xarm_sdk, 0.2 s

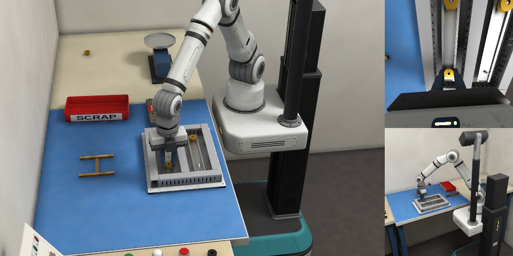R 401 404 896, 0 0 -100, -99 -11 0, 23. Base. Camera 529 1731 1959, -12 -81 -57, -99 15 0
arm.set_servo_cartesian([400.6, 404.1, 896.3, -179.8, -0.2, -83.7])
arm.set_gripper_position(175)
base.move(0.0, 0.0, 0.0)

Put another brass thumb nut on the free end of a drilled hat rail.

arm.set_servo_cartesian([400.5, 403.1, 896.2, -179.8, -0.2, -107.7])
arm.set_gripper_position(0)
